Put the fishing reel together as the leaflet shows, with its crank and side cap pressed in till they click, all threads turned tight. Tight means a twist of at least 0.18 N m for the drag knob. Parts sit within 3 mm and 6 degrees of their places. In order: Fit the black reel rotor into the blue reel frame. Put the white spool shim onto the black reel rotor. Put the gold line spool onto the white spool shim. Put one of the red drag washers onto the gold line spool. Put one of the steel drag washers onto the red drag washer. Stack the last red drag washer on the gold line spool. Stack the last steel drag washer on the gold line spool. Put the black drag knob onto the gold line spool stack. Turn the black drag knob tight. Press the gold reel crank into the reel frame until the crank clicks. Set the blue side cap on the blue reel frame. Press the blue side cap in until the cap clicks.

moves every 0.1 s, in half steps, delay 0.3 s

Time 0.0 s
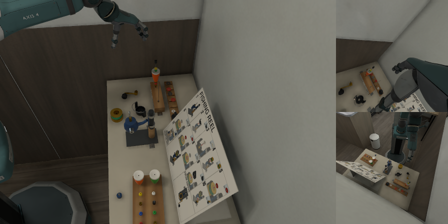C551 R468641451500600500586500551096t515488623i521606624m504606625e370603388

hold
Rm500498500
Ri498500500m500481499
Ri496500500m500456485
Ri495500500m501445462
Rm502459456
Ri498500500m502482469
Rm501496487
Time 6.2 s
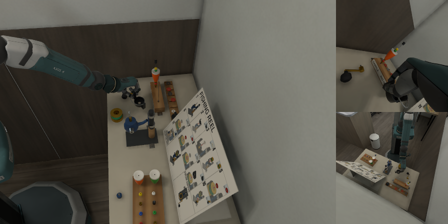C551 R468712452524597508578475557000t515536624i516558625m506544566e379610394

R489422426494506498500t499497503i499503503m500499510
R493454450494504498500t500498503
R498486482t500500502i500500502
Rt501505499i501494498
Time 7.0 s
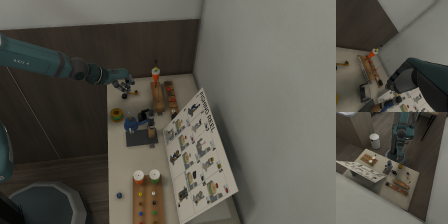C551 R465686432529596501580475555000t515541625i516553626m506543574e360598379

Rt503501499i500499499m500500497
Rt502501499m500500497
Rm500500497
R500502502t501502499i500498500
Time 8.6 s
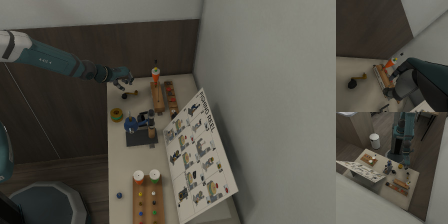C551 R460706458523597509575476562014t514526624i516567626m507543575e373606394

R506518496
hold
hold
R500498500502500500500
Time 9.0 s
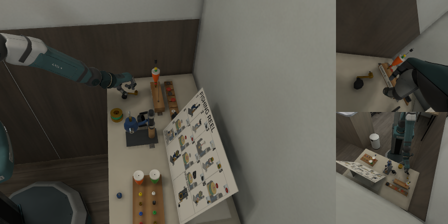C551 R462717461523597510575476562013t515527624i516567626m507543575e379612398

R500500500
R500500498500500500500
R500500496t500494500i500507500
R504498486500504502500t500487500i500514500
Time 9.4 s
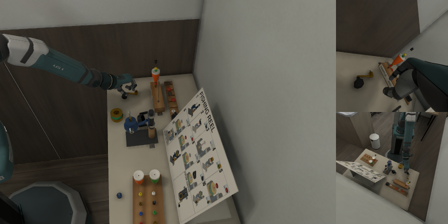C551 R462718461523597510575476561013t515527624i516567626m507543575e380612399

R511498470500508502500
R519498446500512504500i500507500
R527496424502518506500
R532498409502522508500i499500500
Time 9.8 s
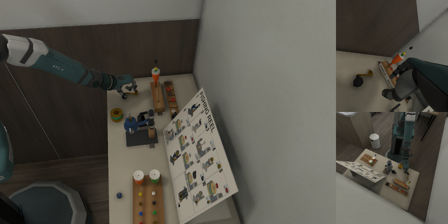C551 R463718459522597510577476560026t515519625i515577626m507543575e380612398

R532500405502524508500i500499500
R529502416500520508500
R523508434500516506500
R515514460
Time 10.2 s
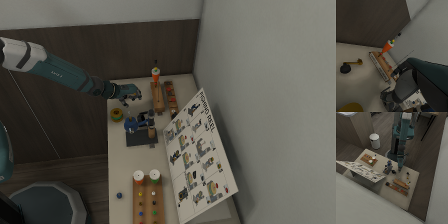C551 R468718442519598508585480548033t515515624i515581626m507543575e380610392

R506516480500504500500
R502512492
hold
hold
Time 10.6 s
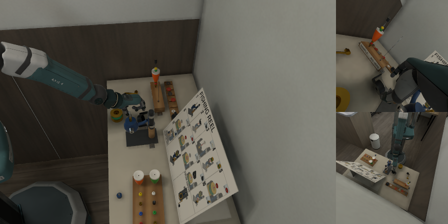C551 R472720431516598507590482539032t515514624i515580626m507543575e382610388

hold
R502514498
R502532496
R502540496500500502500
R498540496
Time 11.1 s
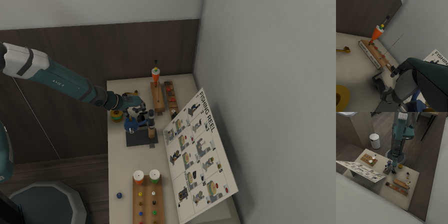C551 R472721430516598507590482539032t515514624i515580626m507543575e383610388

R492528498500500500500
R488514500
R482504502500498500500
R478500502
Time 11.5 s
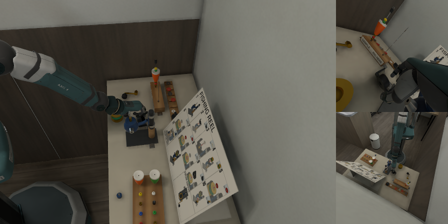C551 R472728429516599507591483538032t515514624i515580626m507543575e388614389

R478500500500498500500
R480496500
R486482500
R494468500
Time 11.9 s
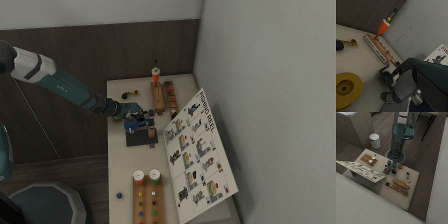C551 R469730430516599507590483539032t515514624i515580626m507543575e387614390

R498460500
R498464500
R500478500
hold
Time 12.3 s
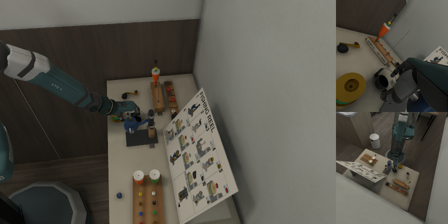C551 R466727430516598507590483540032t515514624i515580626m507543575e383611389

hold
hold
hold
R500500508494492496500
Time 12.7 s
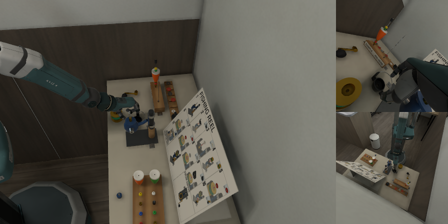C551 R466722429516599507590483540032t515514624i515580626m507543575e380608387

R502500518486482492500
R501500532478470488500
R503500544470460484500
R503500550464452479500
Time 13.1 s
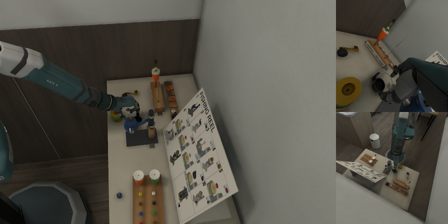C551 R466722431517598505588482544032t515514624i515580626m507543575e380608388

R501504554462448477500
R501512554464450475500
R501520552466452477500
R499532542472460482500
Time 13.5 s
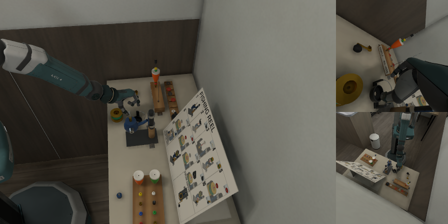C551 R467722438529595491570485569032t515514624i515580626m507543575e381610392

R499542530480472486500
R500548518488484490500
R500548508
R506530504
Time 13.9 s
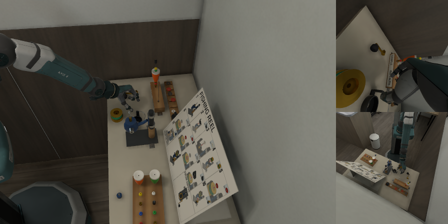C551 R468726448549585481540497591032t515514624i515580626m507543575e384615398

R514512506500500500500
R520504506
R524502504500502500500
R526498500
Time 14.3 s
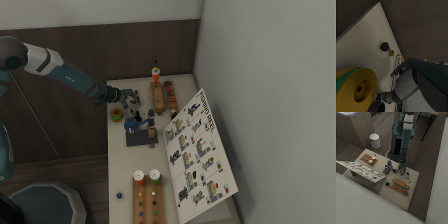C551 R470735451554582481533500594032t515514624i515580626m507543575e388620402

R520498498500502500500
R506492500
R494482502
R492470500
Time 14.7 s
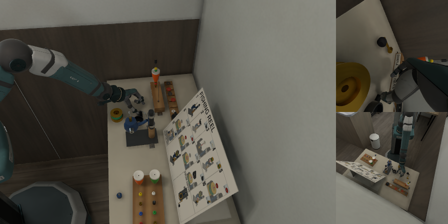C551 R475735451554582480534500594032t515514624i515580626m507543575e391623403

R496466500
R498478500500500500500
hold
hold
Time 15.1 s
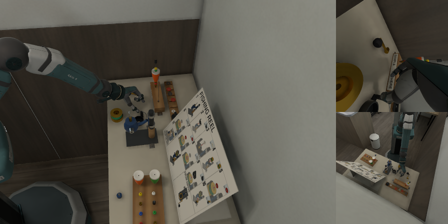C551 R474731451554582480534500594032t515514624i515580626m507543575e389621402

hold
R496488498t500488500i500511500
R490478494500498498500t500481500i500518500
R468470479498494492500
R449466467496490486500
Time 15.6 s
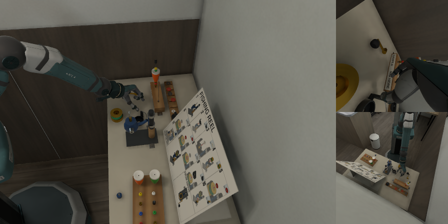C551 R474729451554582480534500594032t515514624i515580626m507543575e388619401

R437468459494488484500
R441474455494490484500
R463490461496494488500
R486504472496498492500
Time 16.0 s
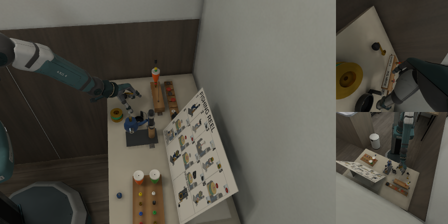C551 R468722447559578481530499595060t515496625i515598626m507543575e382613397

R508518482498502496500
R518522488
R514516494
hold
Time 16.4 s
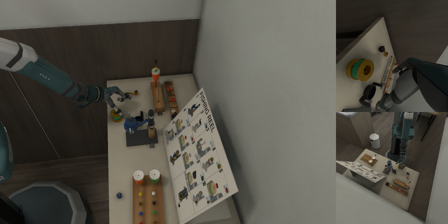C551 R459719440568571482525500597061t515495624i515598626m507543575e376607393

R502500498
hold
hold
hold
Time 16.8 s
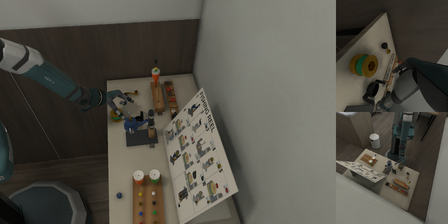C551 R461723438568571481527500596061t515495624i515598626m507543575e379609394

R514512496502504504500
R528526492502510508500
R538538489502510508500
R540542487502510506500
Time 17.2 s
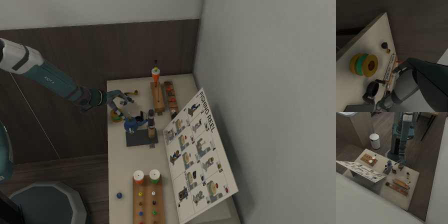C551 R462723438568571481527500596061t515495624i515598626m507543575e379609394

R534538487502508502500
R526530490500504500500
R514516496
hold
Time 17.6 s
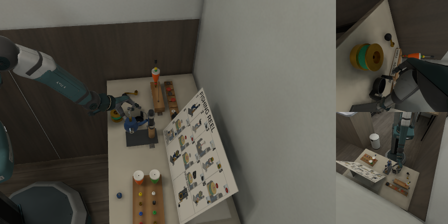C551 R469730436562575478534500594061t515495624i515598626m507543575e386615395

hold
hold
Rt500505500i500496500
hold
Rt500505500
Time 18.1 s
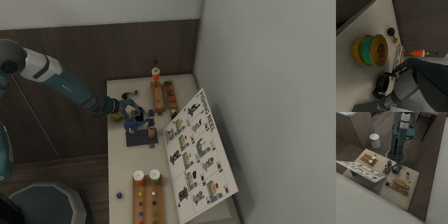C551 R473734435562575476535500594056t515498625i515595626m507543575e390619396

Rt500504500i500497500
Rt500505500
Ri500497500
Rt500506500i500496500m500500499
Rt500518500i500482501m500500497
Rt501530498i501469499
Rt501533496i502466497m500500497
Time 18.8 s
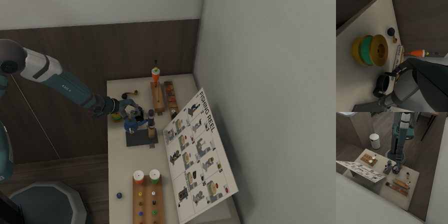C551 R473734434562575476535500594050t516503624i515593626m507543574e390619396

R500490498t502534495i503466496m500500497
R500472498m500500497
R494446500m500500497
R486416504500498500500t501534496m500500497
R478396498
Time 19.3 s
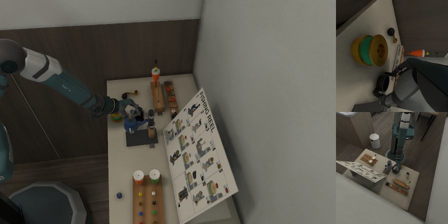C551 R473733434562575476535500594048t515504625i515591626m507544571e389618396

R470388482498500504500m500500497
R473388462500506504500
R483392442500510504500m500500497
R495398430500514502500
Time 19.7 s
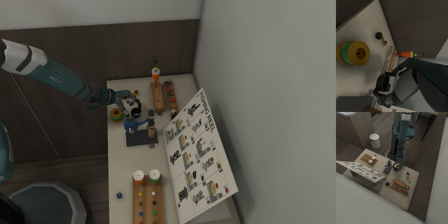C551 R470717434562575477534500594048t515504624i516591626m507544567e379608391

R505406426500514500500
R509422432500514498500m500501499
R511444446500510496500
R509474464500506496500
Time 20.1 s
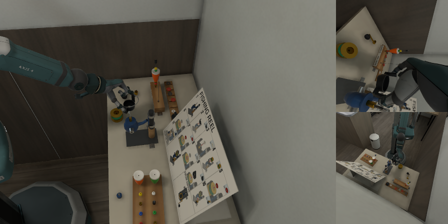C551 R465693423559576473540501592048t515504624i516590626m507544564e362598380

R504504482
R502516494
hold
R500502498
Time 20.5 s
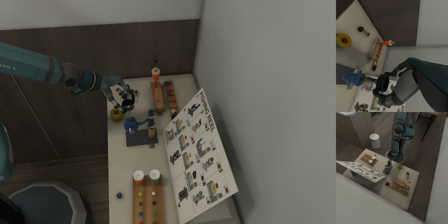C551 R467681412558575469547500588048t515504624i516590626m507545563e354595374

R500500498
hold
Rt503535496
R500502500500500500500
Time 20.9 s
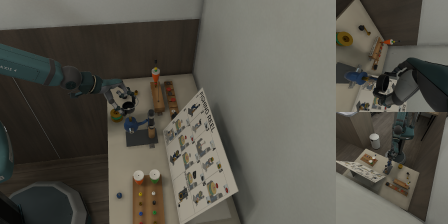C551 R467683412559575469547500588048t515504624i516590626m507545563e355596375

R502512500
R504524500
R504538500
R500546500
R500540500
